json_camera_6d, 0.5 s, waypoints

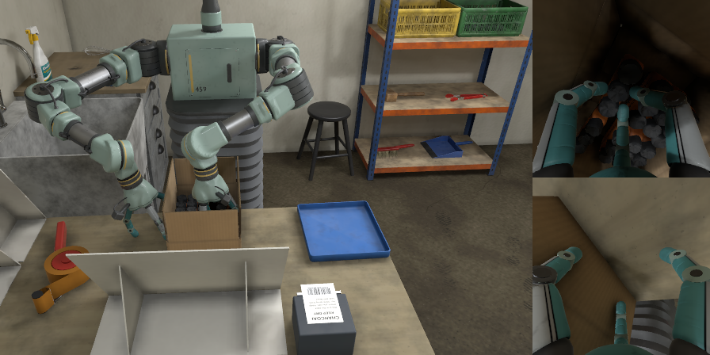R -304 135 1289, 30 80 52, -54 -31 79, 120, tips 0 -68 147, 58 34 147, -59 34 147. L -133 126 1247, 12 87 47, -43 47 -77, 31, tips 0 22 144, 27 -15 147, -17 -6 143. Base. Camera 1695, 0 -85 -53
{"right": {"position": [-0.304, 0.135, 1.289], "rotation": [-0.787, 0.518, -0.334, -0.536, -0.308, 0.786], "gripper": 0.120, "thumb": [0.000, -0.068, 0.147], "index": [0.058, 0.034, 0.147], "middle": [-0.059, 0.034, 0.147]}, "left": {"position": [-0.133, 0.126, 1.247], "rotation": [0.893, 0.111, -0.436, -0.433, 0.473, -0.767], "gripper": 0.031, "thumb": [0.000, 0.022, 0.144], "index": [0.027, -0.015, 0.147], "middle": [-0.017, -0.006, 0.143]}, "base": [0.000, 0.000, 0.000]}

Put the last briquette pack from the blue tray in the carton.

{"right": {"position": [-0.304, 0.134, 1.288], "rotation": [-0.788, 0.517, -0.334, -0.536, -0.308, 0.786], "gripper": 0.120, "thumb": [0.000, -0.068, 0.147], "index": [0.059, 0.034, 0.147], "middle": [-0.059, 0.034, 0.147]}, "left": {"position": [-0.132, 0.126, 1.247], "rotation": [0.894, 0.111, -0.435, -0.432, 0.473, -0.768], "gripper": 0.050, "thumb": [0.000, 0.033, 0.146], "index": [0.033, -0.018, 0.146], "middle": [-0.028, -0.015, 0.145]}, "base": [0.000, 0.000, 0.000]}
